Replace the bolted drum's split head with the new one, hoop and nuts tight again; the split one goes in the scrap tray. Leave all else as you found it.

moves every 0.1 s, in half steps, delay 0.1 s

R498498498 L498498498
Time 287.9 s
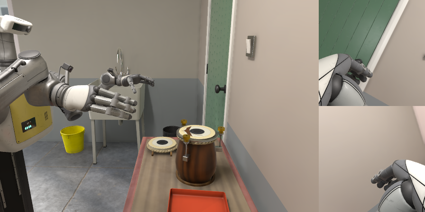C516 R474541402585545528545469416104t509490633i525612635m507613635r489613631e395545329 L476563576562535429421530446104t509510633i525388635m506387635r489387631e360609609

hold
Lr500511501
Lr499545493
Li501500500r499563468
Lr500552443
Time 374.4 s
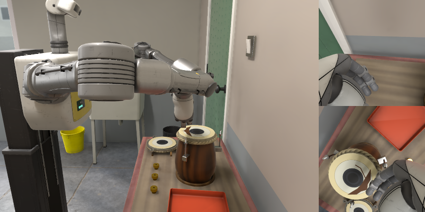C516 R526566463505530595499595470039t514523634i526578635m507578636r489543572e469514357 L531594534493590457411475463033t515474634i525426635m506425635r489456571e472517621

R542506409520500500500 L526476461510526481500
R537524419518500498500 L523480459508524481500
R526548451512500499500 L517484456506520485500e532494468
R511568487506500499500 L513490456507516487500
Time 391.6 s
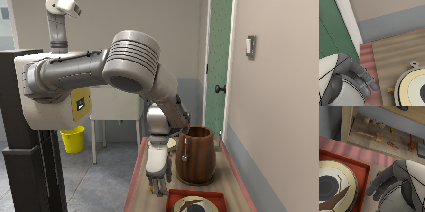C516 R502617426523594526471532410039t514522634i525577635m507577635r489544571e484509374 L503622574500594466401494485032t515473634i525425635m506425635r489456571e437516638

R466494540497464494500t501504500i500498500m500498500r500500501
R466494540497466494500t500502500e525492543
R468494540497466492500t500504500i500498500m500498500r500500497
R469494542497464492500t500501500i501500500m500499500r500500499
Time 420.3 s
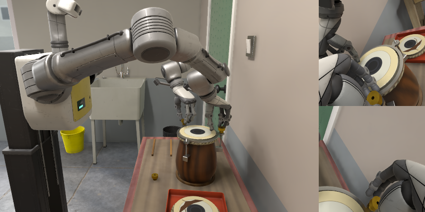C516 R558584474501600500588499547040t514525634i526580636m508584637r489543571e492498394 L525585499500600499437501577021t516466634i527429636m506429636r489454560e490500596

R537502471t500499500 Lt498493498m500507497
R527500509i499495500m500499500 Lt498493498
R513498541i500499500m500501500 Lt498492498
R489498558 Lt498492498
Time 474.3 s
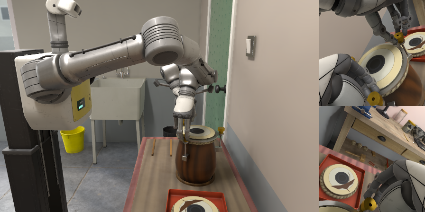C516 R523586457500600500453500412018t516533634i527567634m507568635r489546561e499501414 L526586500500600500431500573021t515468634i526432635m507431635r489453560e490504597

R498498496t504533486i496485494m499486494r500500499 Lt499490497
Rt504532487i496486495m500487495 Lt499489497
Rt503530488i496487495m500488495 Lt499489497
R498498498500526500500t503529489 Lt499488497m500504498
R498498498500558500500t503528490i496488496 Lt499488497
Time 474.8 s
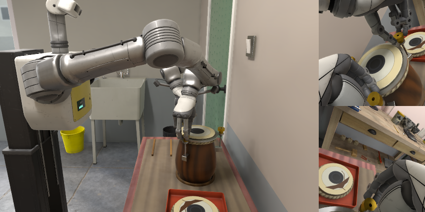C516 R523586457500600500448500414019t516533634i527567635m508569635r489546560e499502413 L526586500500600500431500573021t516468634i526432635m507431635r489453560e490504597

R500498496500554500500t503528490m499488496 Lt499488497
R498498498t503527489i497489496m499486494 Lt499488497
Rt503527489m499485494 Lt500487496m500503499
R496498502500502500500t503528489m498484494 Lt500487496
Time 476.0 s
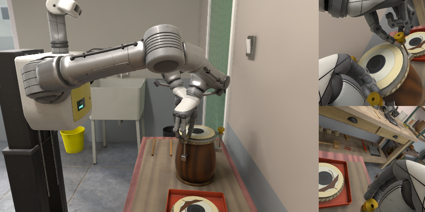C516 R523586457500600500430500428022t515531634i526567635m508573636r489546560e499504411 L526586500500600500431500573021t515468634i526432635m507431634r489453560e490504597

R496498500500490500500t499494500i499507500m500506500r500499502 Lt499490497m500502499
Rt499493500i499510500m500505499r500499505 L498498500t500488497m500503499
Rt499495500m499502499r500497507 Lt500487497i498510497m500504499
Ri500503501r500498507 Lt500487497
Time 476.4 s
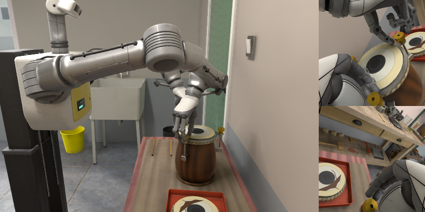C516 R523586457500600500433500425036t514525634i525576635m507578635r489545565e499504412 L526586500500600500431500573021t515468634i526432635m508430634r489453560e490504597

Rt500501500i501502501r500499507 Lt500487497
R496498500500498498500t501505500i501498500m500496500r500500504 Lt500488497
R492498503500494498500t501508500i500494500m500493500 Lt499489497i498509497m499503499
R492498503500498500500t502510500i500491500m500490500 Lt499490497
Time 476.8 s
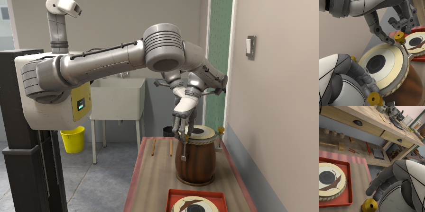C516 R522586457500600500435500424029t515529634i526575635m507574635r489543571e499503412 L526586500500600500431500573021t515468634i525432635m507431635r489453560e490504597

R496498500500504500500t500503500i500490500m500495500 Lt499491498i499508498m500502499
R498500498500506500500t499497500i500495500m500501500 Lt499491498
R498500498500508500500t501510498i499496499m500495498 Lt499490498i499509498m500503499
R498500500500516500500t503525492i498491496m499488495r500500497 Lt499490497
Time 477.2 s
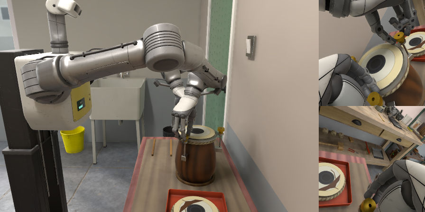C516 R522586457500600500432500427023t515530634i526569636m507570635r489543571e499504412 L526586500500600500431500573021t515468634i526432636m507430635r489453560e490504597

R498500500500526500500t503526491i498490496 Lt499491497i498508497m500502499
R498498498500536500500t503528490i498488496m499487495r500500497 Lt499493498i498507498
R498498498500544500500t503529489i498487496m500486495r500500497 Lt499492498
R496498498500536500500t503532486i497485494m500484493r500500497 Lt500489497i498508497m500503499
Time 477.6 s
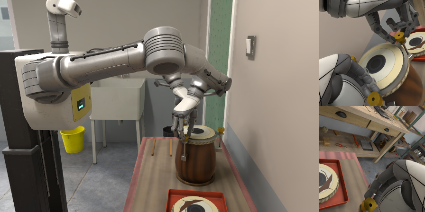C516 R522586458500600499416500446019t516533634i526568635m507569635r489543567e499506409 L526586500500600500431500573022t515469634i526432636m507430634r489453560e490504597

Rt504536484i497484494m499482492r500500497 Lt500487497i498510497m500504499
Rt504537483i497484494r500501497 Lt500487497
Rt504536484r500501497 Lt500487497
Rt503532487i497487495m500485493 Lt500488497i499509498
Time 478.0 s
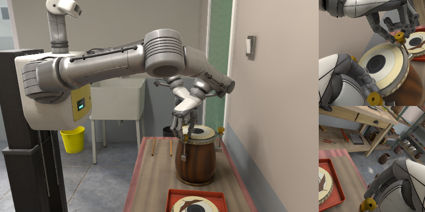C516 R522586458500600499413500451018t516533634i527567635m506568635r489544563e499507408 L526586500500600500431500573021t515468634i525432636m507431635r489453560e490504598

Rt501515495i498494498m500493497r500499500 L498498500500498500500t500495499i499504499m500502500
R498498498502498500500t500499500i499500500m499500500r500499502e501496506 L498498500500496500500t500501500i499500500m500500499
R498498498502496500500i500501500m499500500e501496508 L496498500500494500500i499499500m500499500
R498498500500494500500m500501500e503504508 L496498500500492500500t500499500i500501500m500501500
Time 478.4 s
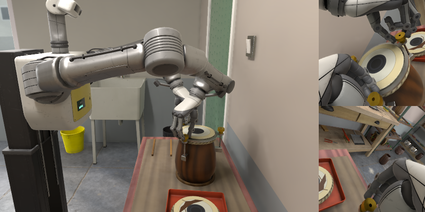C516 R522586457500600500414500450022t515531634i526568635m506570635r489543564e499506409 L526585500500600500430500571024t515470634i525430636m507429635r489453560e490504597

R496498500500468500500t500500499i500501500e504498518 L498486500500494500500t500499500m500501500
R496500500500430500500t500499500i500502500m500502500 L498468500t500501500i500500499m500500499
R496498500500408498500t499495500i500506500m500506500r500500501 L495452509498496500500t499504499i499496499m500496499
R496496500500404498500t498491500i500510500m500511500r500500504 L490444517492492501500t499508499i499491499m500491500r500502504
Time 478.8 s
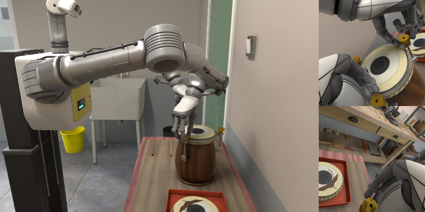C516 R522586457500600501444500417027t515529634i527571635m506573635r489543565e499502412 L526580501500600499427501568026t515471634i525430635m507428634r489453560e488500599

R496496500498404498500t499491500i499510501r500500505e492464515 L488452534486484504500t498510500i500488500m500489501r500501505e461484543
R496498500498404498500t499495500i499506500m500505500r500500505 L487466548481478506500t498510500i500489500m499489501r500501506
R496498500500404500500i499502500m500501500 L487474558477474507500t498510500i501489500m499489500r500501506
R498498498500404500500 L487478560477474507500t498510500i500490500m500489500r500501505
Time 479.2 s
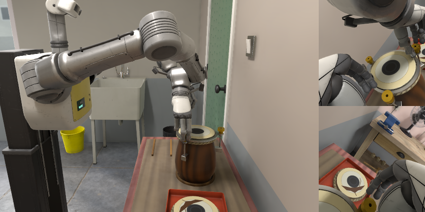C516 R522586458500600500513500401044t514520634i526581635m507581635r489543570e497494413 L523572510498599485417507556052t513483634i525415635m507414635r489455567e477499611

R498498496500404498500e480468468 L485480558479474507500t499509500i500491500m500491500r500501504
R496498496500404500500 L484480552479476507500m500496500
R496496496500404500500 L487482542482480504500
R498498496500404500500 L492488531488484503500
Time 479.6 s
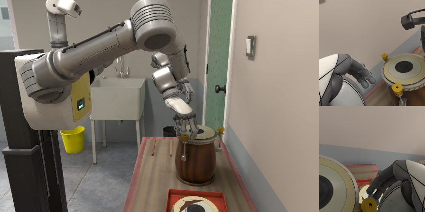C516 R522586458500600500576500435044t514520634i525581635m507581635r489543571e491488403 L521567522498595469408511539069t512492634i525407635m507406635r489456571e463500623

R498498496502404500500e463486426 L494494515492492503500
R500498496502406500500t500499500i500501500m500501500
R498486496502434500500t499496500i500505500m500504500 L498498498
R497470494502472500500t499493500i500508500m500507500
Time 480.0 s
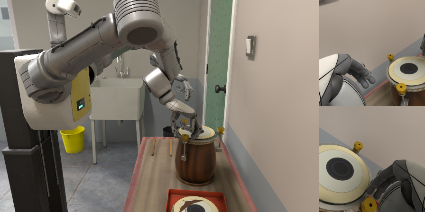C516 R522585457500600499600500493047t513519634i525582635m507583635r489543571e484485388 L520567523498594466407511535069t512492634i525406635m507406635r489456571e460501625

R497454490506496499500t498490500i500510500m500510500
R493444479510504499500t499491500i500508500m500509500
R488446451518508496500
R481458426528510495500m500502500e413504395
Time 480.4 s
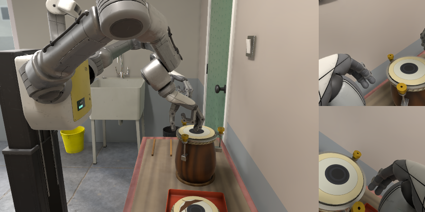C516 R521574453501600507600499493068t512509634i525593635m507593635r489543571e474482377 L520567524498594466407511535069t512492634i525406635m507406635r489456571e460501625

R478468414532510494500e398516387
R478472414532512494500
R484478431526510495500
R488484453518506498500
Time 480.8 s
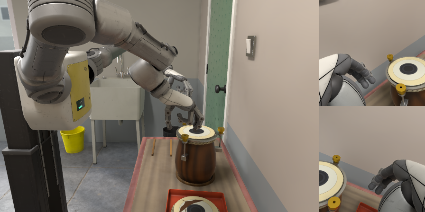C516 R517568436507596528599497485069t512508634i525593635m507594635r489543571e451486355 L520566523498594466407511535069t512492634i525406635m507406635r489456571e460501625

R493490475510504499500
hold
hold
hold
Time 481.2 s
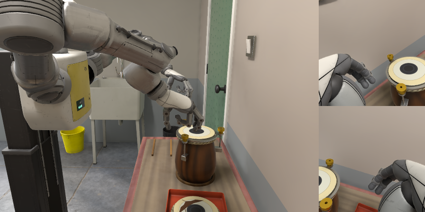C516 R516567433508594532599497483069t512508634i525593635m507594635r489543571e446488351 L520567523498594466407511535069t512492634i525406635m507406635r489456571e460501625

hold
hold
hold
R498498500
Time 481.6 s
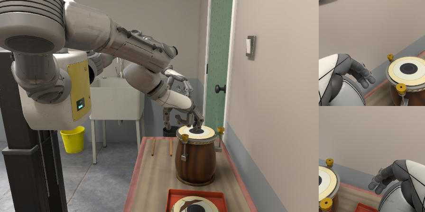C516 R516567433508594532599497483069t512508634i525593635m507594635r489543571e446488351 L520567523498594466407511535069t512492634i525406635m507406635r489456571e460500625

hold
hold
hold
hold
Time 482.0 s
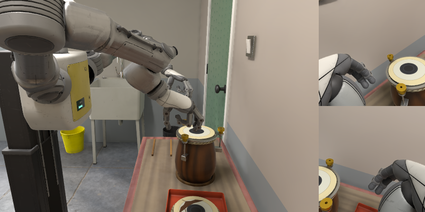C516 R516567433508594532599497483069t512508634i525593635m507594635r489543571e446488351 L520567523498594466407511535069t512492634i525406635m507406635r489456571e460501625

done
